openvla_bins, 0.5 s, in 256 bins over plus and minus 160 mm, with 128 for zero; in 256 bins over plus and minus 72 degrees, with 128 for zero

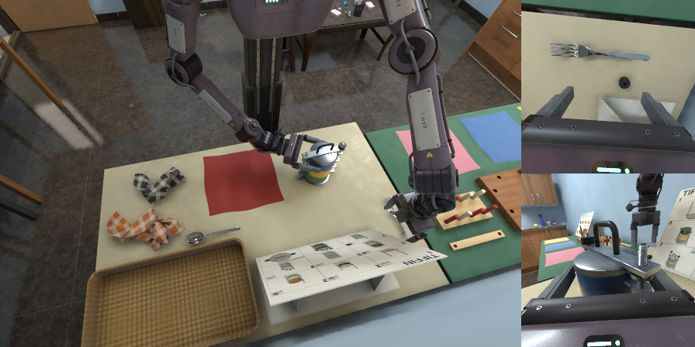R 211 -61 876, 95 26 -15, -30 82 -48, 110. L 439 161 791, -1 50 86, 24 84 -49, 110. Base. Camera 844, 1 -51 -86

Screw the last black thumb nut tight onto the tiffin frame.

128 128 128 128 128 128 254 127 145 156 128 128 128 255 128 128 128
